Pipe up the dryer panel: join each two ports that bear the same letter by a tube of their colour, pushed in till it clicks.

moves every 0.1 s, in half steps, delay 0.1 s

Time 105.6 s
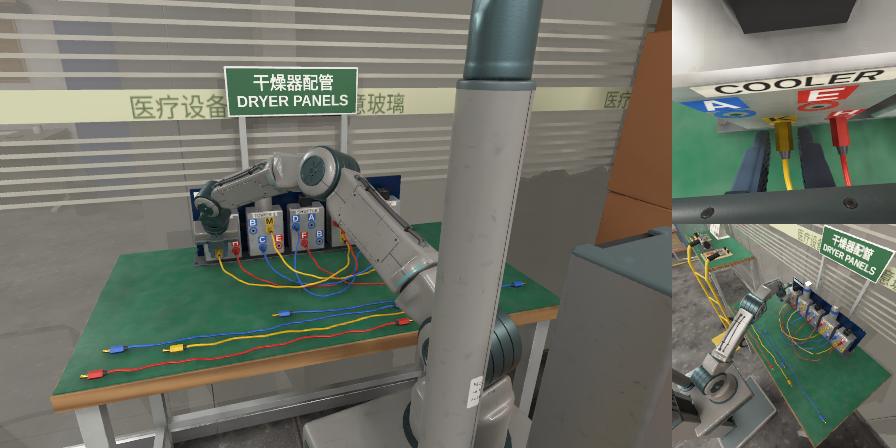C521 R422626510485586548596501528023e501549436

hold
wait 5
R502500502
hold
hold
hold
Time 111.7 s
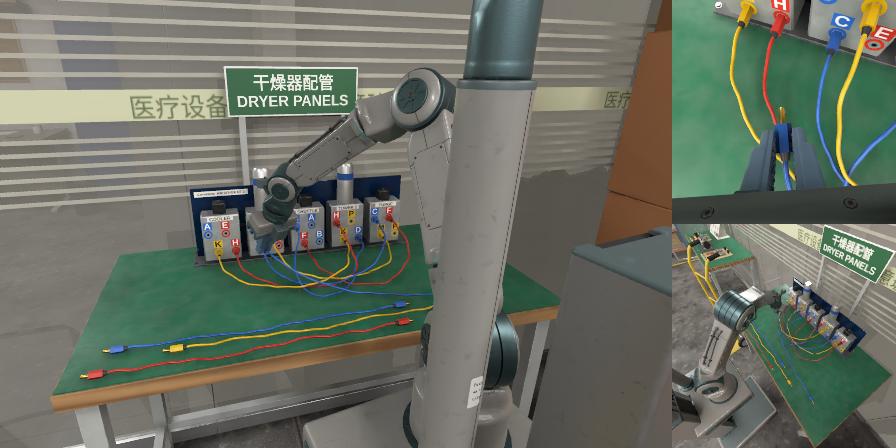C521 R457611487469587539579501562014e541515422

R466500583500548500500
R468506584500538500500
R476512575502526498500
R481514559502514498500
R489510535500506500500
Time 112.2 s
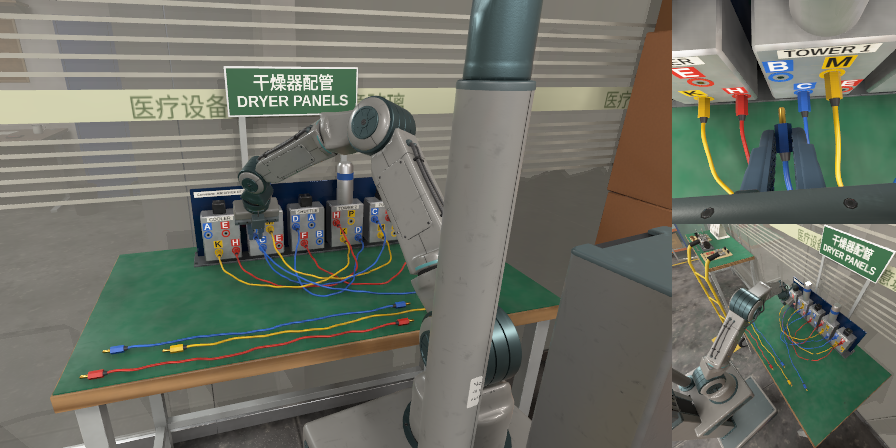C521 R448612510485587548596500529014e522529432

hold
hold
R500500498
hold
R499500504
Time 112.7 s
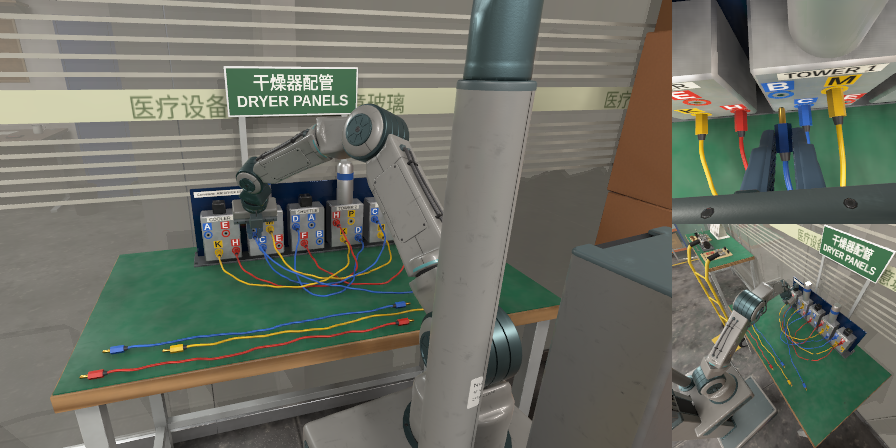C521 R448612511486587548596500528014e522530433

R496502511
R495502515502500500500
R495500515
R497498516
R496500520
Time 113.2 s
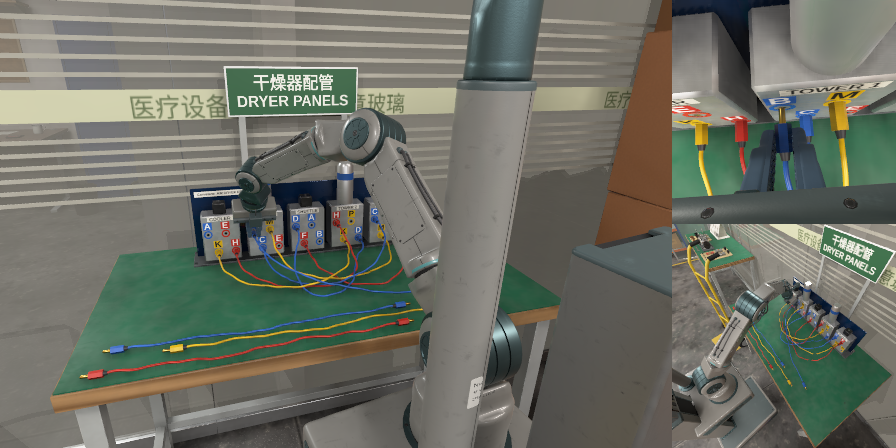C521 R447612515485586549596500528014e521532435

R494500523
R494500523
R494500521
R494500521
hold
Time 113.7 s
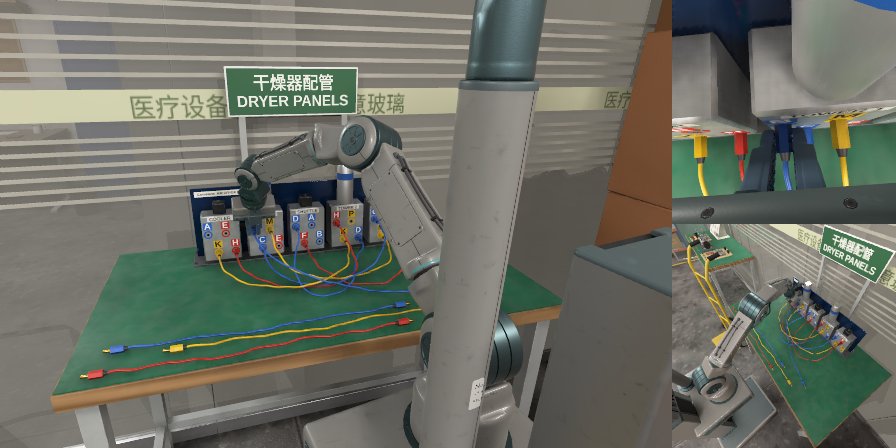C521 R446612518486587547596500528014e519536437

hold
R496500511
R498500502
R500500498e506494499
R500500498502500500500
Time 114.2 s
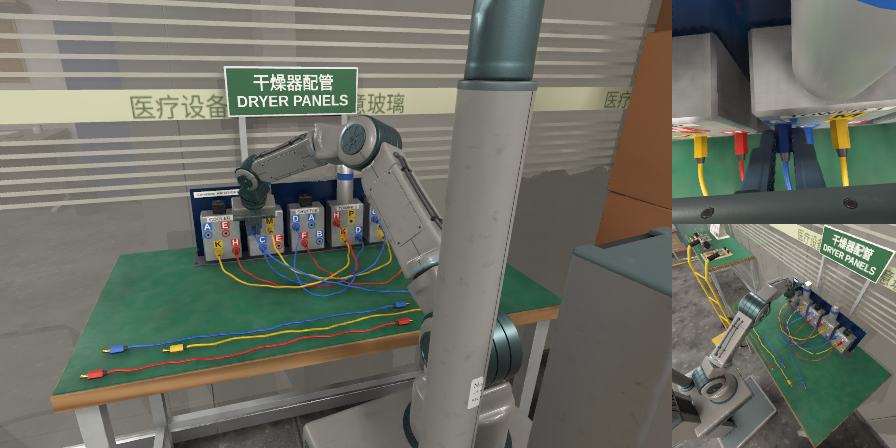C521 R446612518486586548596500528014e520535437

hold
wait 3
R500500498
hold
hold
R501500496500500500510
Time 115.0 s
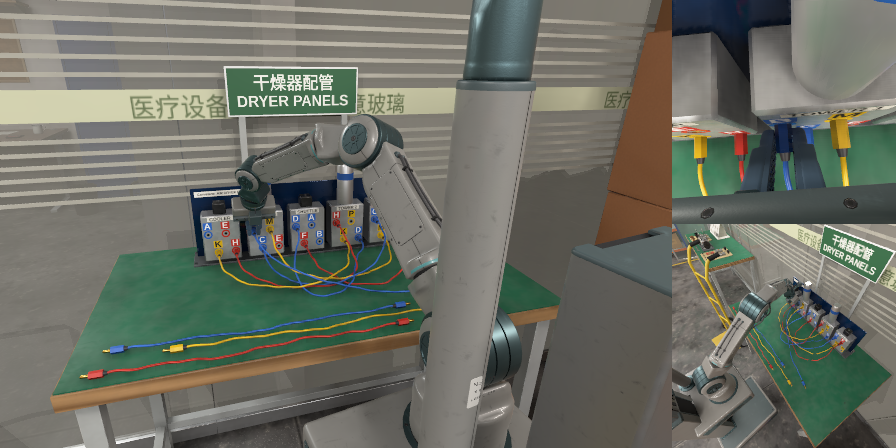C521 R446612518486586548596500528014e520535437

R501500496500500500506
hold
hold
hold
hold
R512480482500508500500
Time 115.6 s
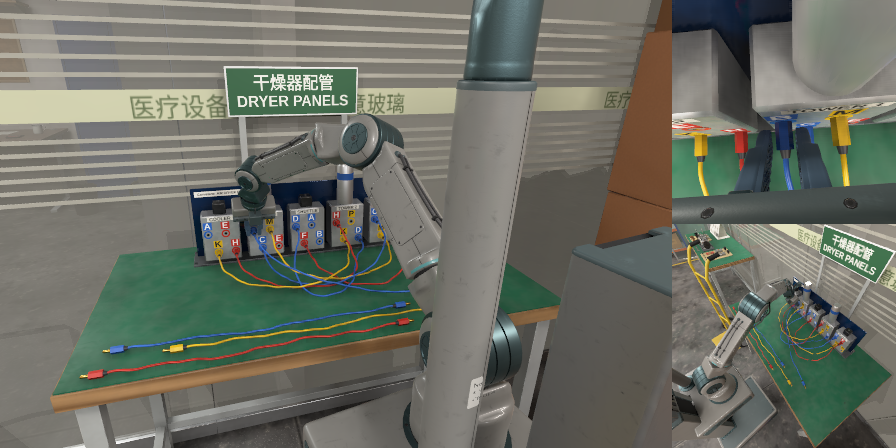C521 R446612517486586548596500528020e520534437

R528462460500520500500
R561458446500534500500
R595470447500544500504
R623488454498552500500
R634504460498556500500
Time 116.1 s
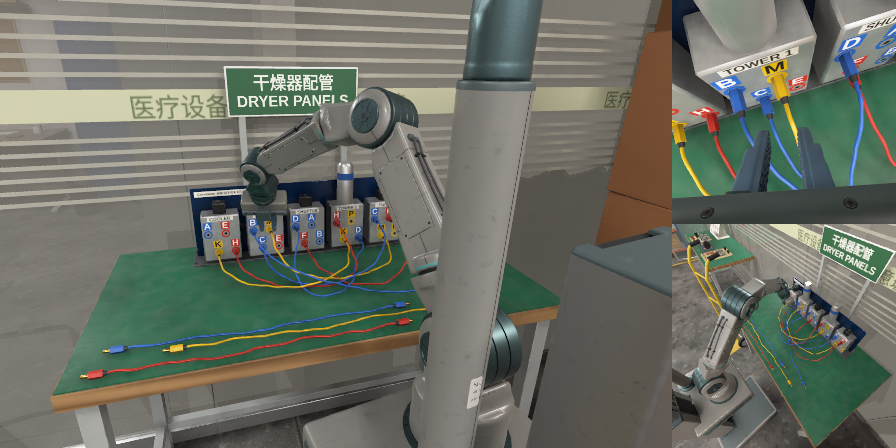C521 R466605505502586551600500495024e526519422

R636518466498556500500e534464461
R638522469498556500500e532472469
R640524469498556500500e527478475
R636524468500556500500e524482478
R636524468500556500500
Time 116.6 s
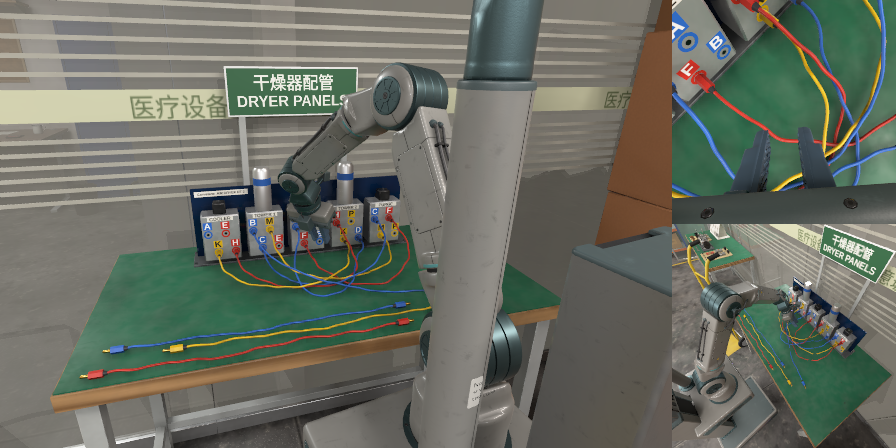C521 R503610496527587543584501446024e534511413

R636522468498554500500
R636522470498554498500
R634524470498554500500
R632524470500554500500
R632522468500554500500
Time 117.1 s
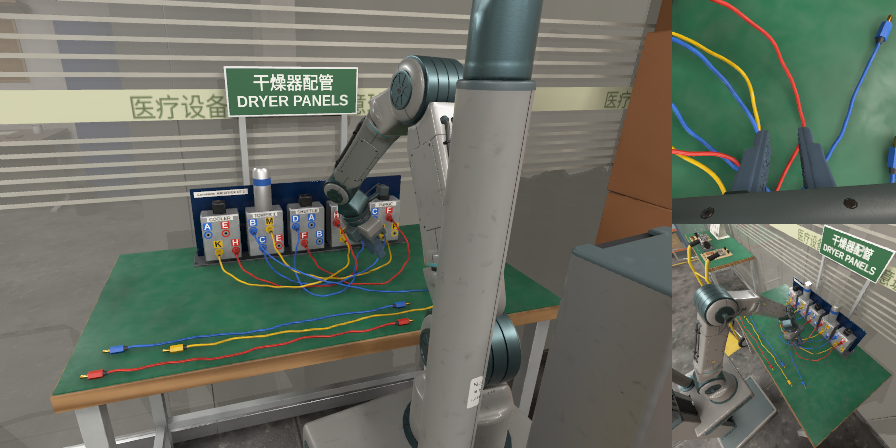C521 R536616489543587525551500414024e539509411

R630522467498554500500
R628522469498552500500
R615520474500546500500e533506518
R596516477500538500500
R570512483500528498500
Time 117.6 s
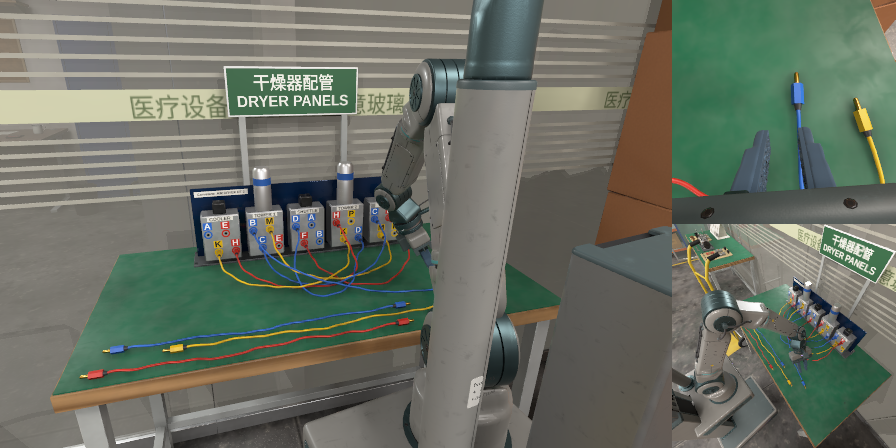C521 R572622480549587501503500400024e548510415

R545508488500520498500
R521502494
R508500499
R500500500500500500500
hold
R500502500500498500500
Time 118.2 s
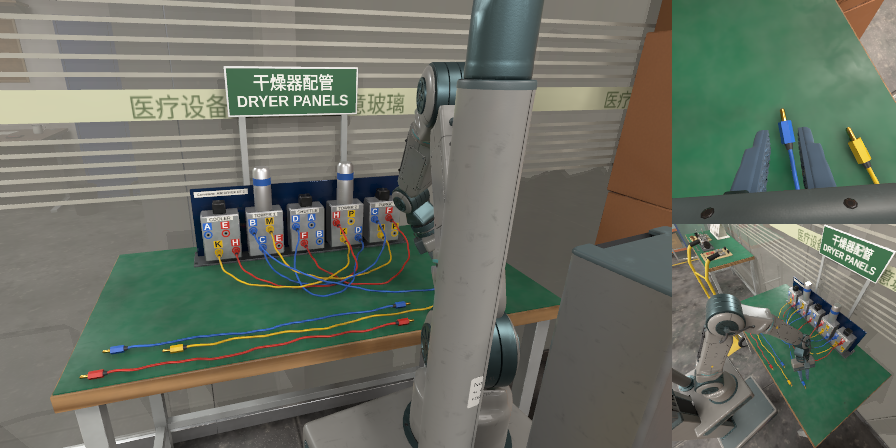C521 R578623478550587497493500400024e550511417

R504516499500492500500
R509532498498486500500
R509540498498486500500
R504538499500488500500
R502530500
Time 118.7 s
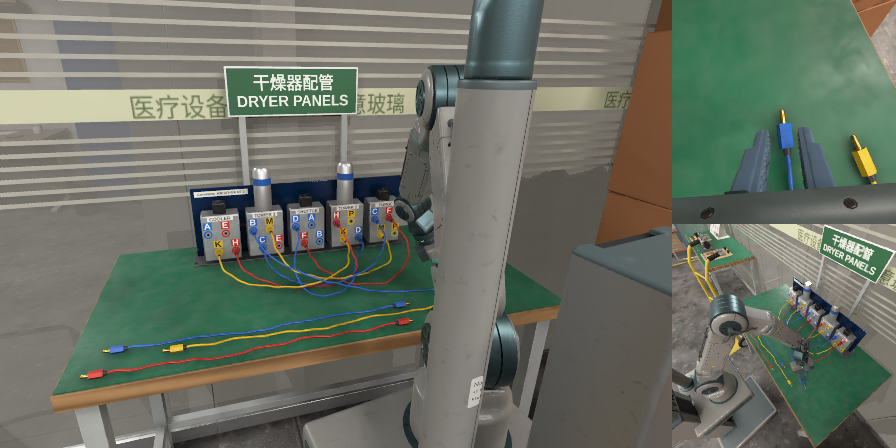C521 R580629478550587500501499400024e549512419

R500524500
R500514500
hold
hold
hold
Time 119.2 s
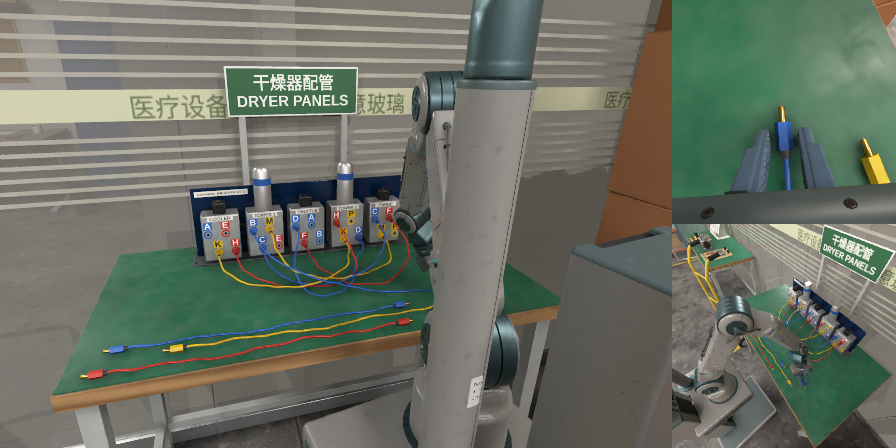C521 R580634478550587502504500400024e549514422

hold
hold
hold
R500500502
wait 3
R502500500500500500476
hold
R500500500
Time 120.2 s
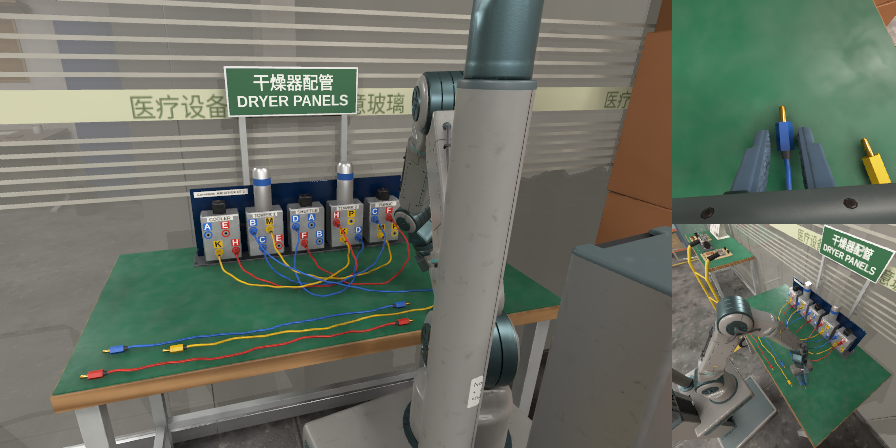C521 R580634478550587502504500400014e549514422

hold
R498484500500494500500
R498456502500484500500
R493428505500470500500
R482410509500458500500
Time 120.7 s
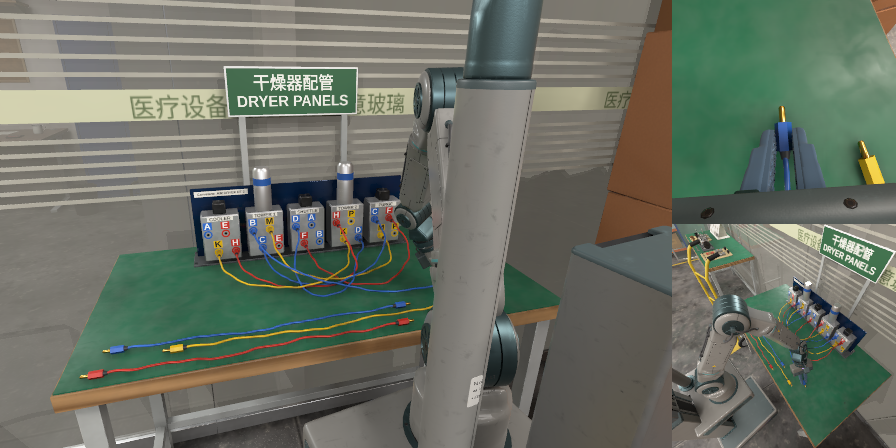C521 R580628478550587506513500401014e550510414

R465414516500452500500
R444436526500448500500
R424464539500446500500
R406484546500444500500
R397494548500444500500
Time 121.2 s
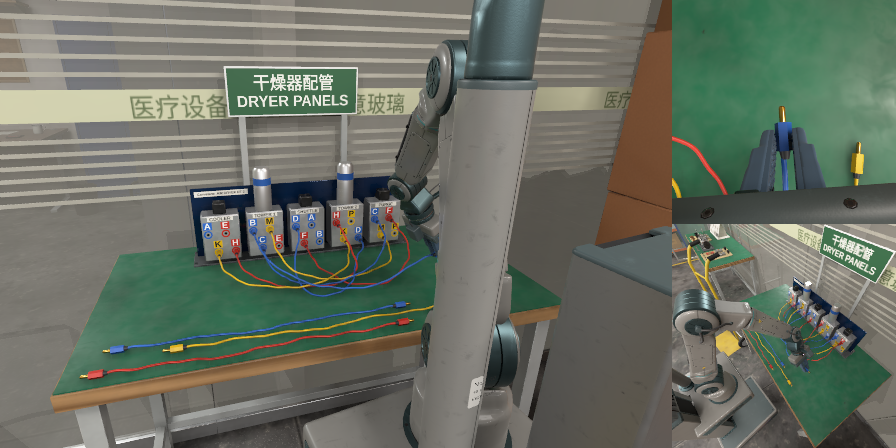C521 R568611484542587526553500415014e550504401

R393500549500446500500
R393500549502446500500e494508519
R394500547502444500500
R396500546500444500500
R394500547500446502500
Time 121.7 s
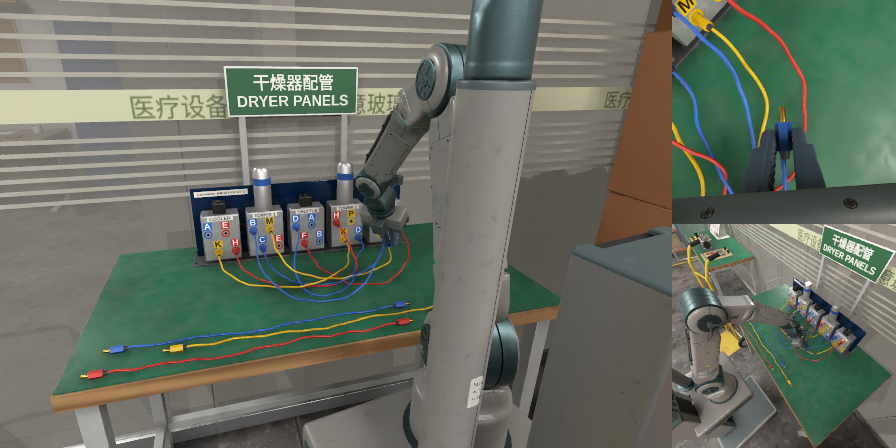C521 R536611498522587545591499458014e547507407

R394500547500446502500
R396500548500446500500
R400510546502446500500
R408528546502448502500
R426542547500456502500
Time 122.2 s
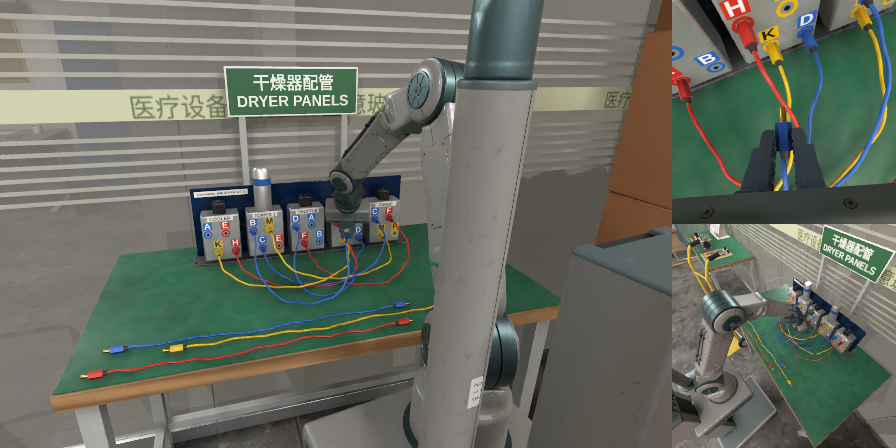C521 R507612511496587550600500508014e546514421

R450552552500472500500e505552574
R466554553502484500500
R475548548502492500500
R484532532500496500500
R494514513
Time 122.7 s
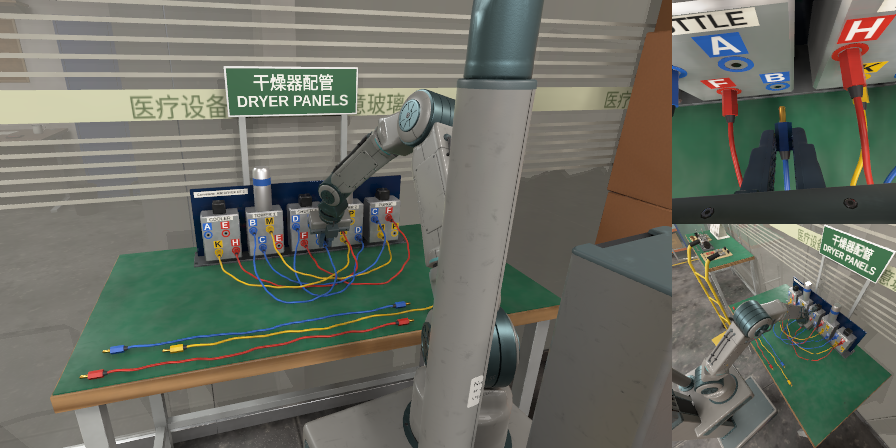C521 R495625524486587548596500528014e545526436

hold
hold
hold
R501500506500498500500
R500498512
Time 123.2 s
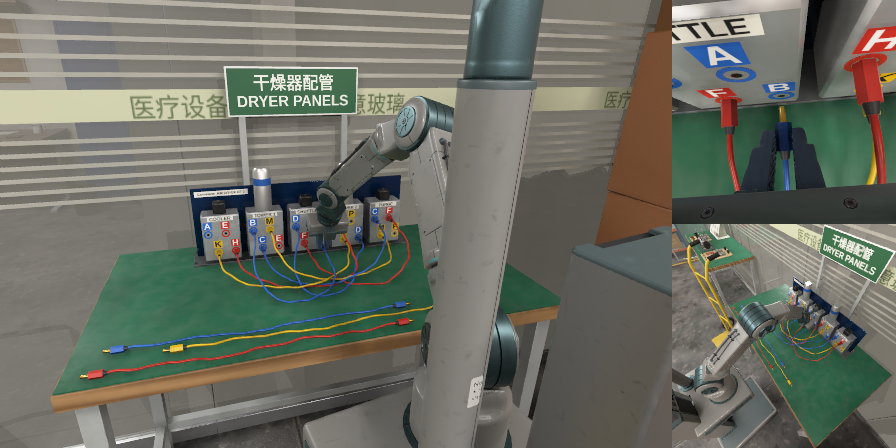C521 R495626525486587548596500528014e545527437

R497500516
R495500515
R495500517
R494500519
R494500523
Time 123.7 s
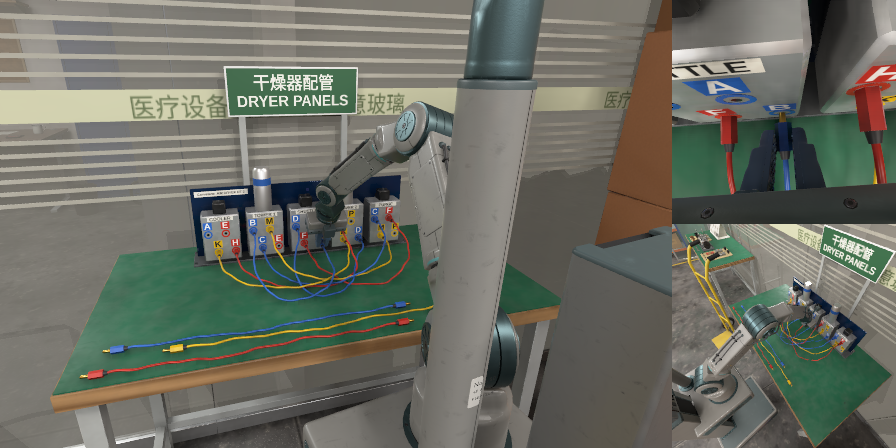C521 R494626530486587547596500529014e545530440

R494500523
R494500521
R494500519504498503500
hold
hold
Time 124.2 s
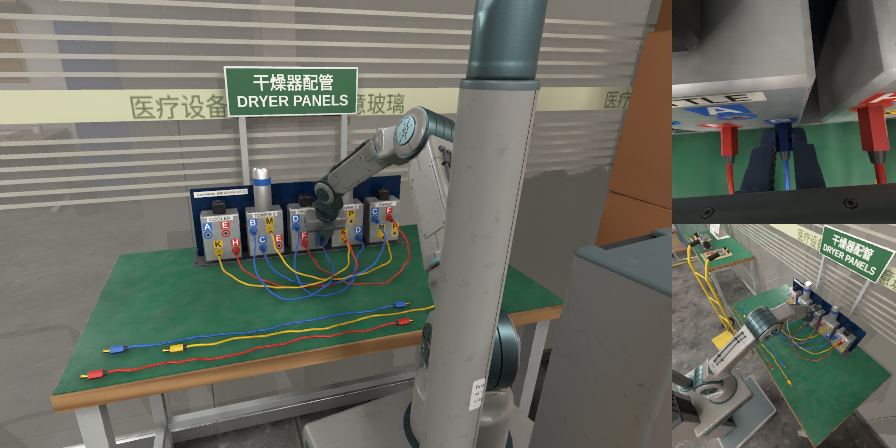C521 R493626531486588546596500529014e546532442

R498500510
R500500500
R502500498
hold
hold
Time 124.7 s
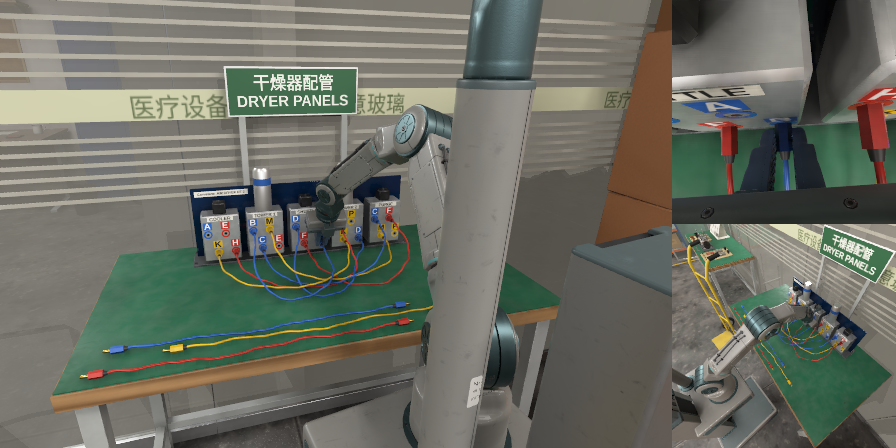C521 R493626531485587548595501530014e546531441

R502500500500500500510
R502500500500500500506
hold
hold
hold
hold
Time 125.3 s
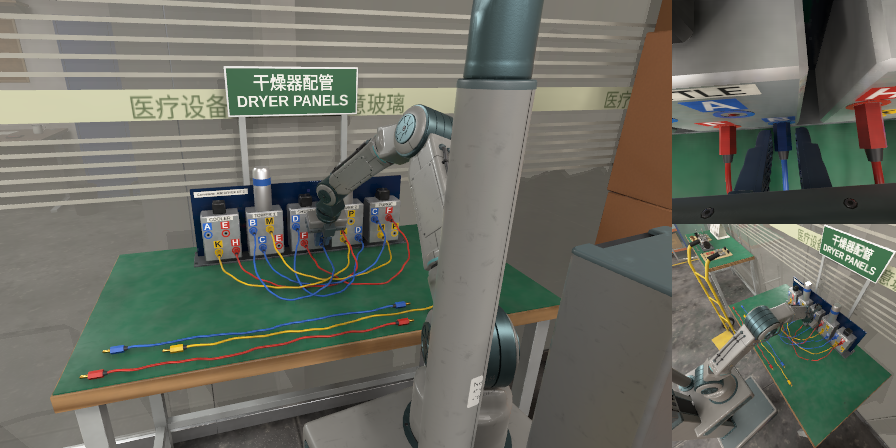C521 R494626531485587548595501530020e546531441

R506488477
R513474452500504500500
R521452433500514500500
R526440427500524500500
R533444431500538500500e484442420
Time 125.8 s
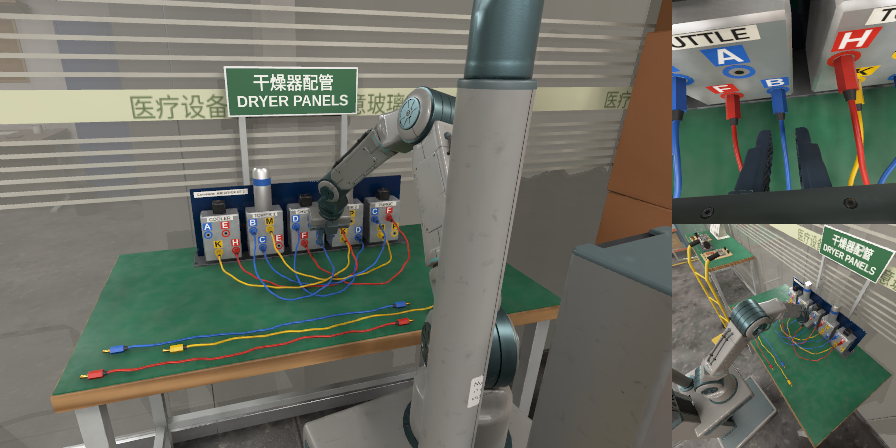C521 R497619520488586549597501523020e546522432

R541458434498548500504
R549476434498552500500
R554488427498554500500
R559498423498554500500
R561504424500554500500
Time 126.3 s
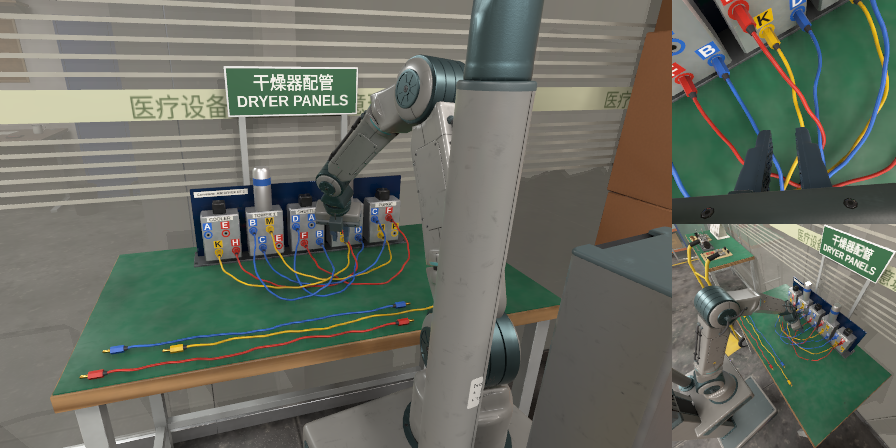C521 R510611501510587549598501478020e541510412

R561510424500552500500
R559514423498552500500
R559520423498554500500
R557526423498554500500
R557528423498554500500
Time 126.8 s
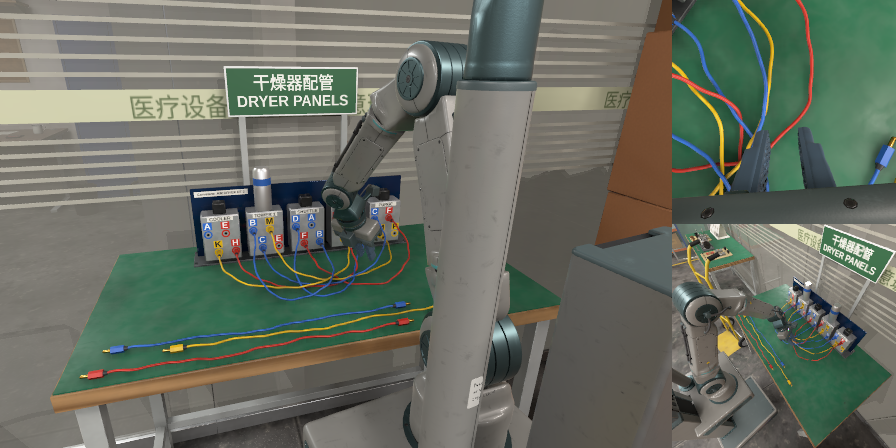C521 R528615478534587536571501430024e540505400

R557528425498552500500
R554528431498548500500
R548526438498544500500
R538520450498536498500
R527514464500526500500
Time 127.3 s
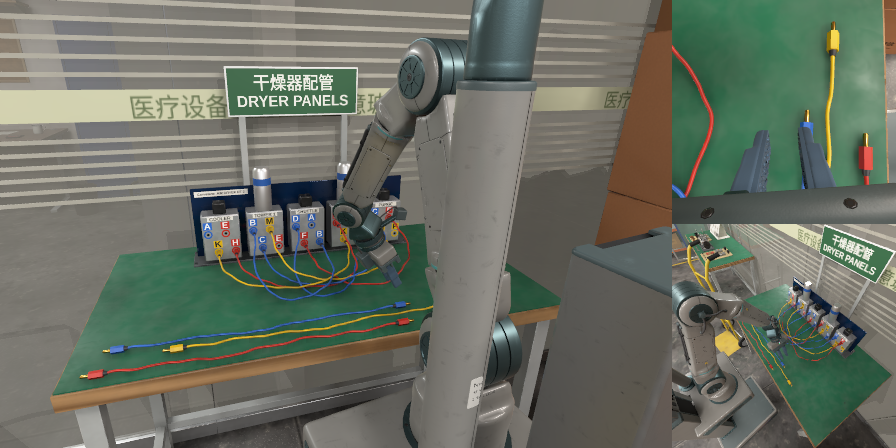C521 R541621462546587519538500408024e540504398

R514506480500514500500e508500503
R505502495
hold
hold
R498516500
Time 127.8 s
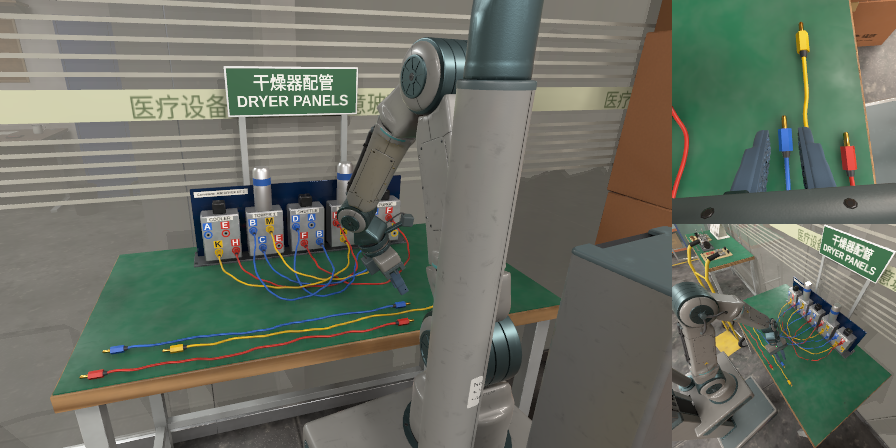C521 R544623458548587515530500404024e541504399

R498534500500502500500
R498542502
R498538502500502500500
R500532500
R500524500
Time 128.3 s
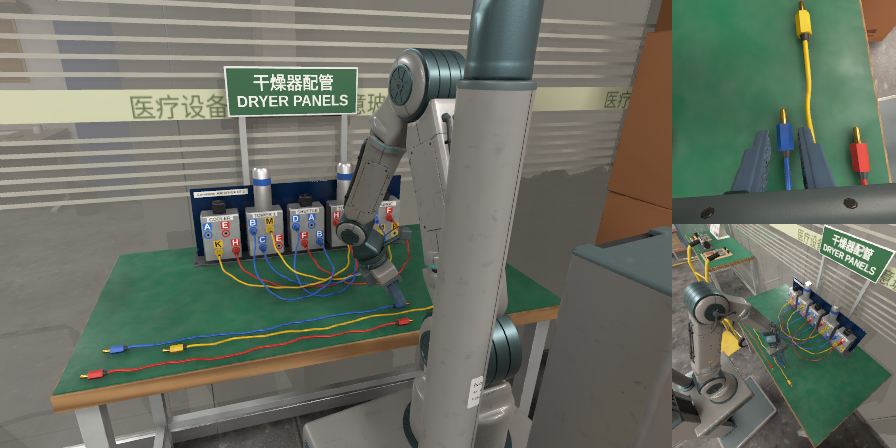C521 R543632458548587514528500404024e537508407

R500512498
hold
R500500500
hold
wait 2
R500500500500500500476
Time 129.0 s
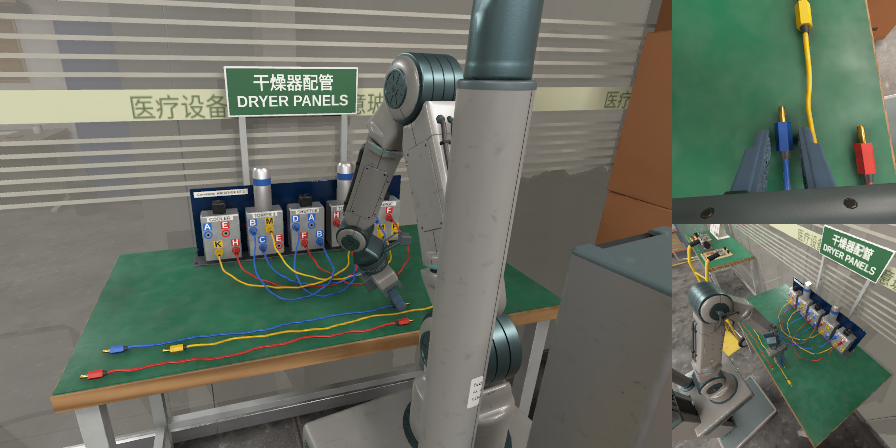C521 R543634458548587514528500404024e536508408

hold
hold
hold
R497486504500494500500
R492460511500482500500
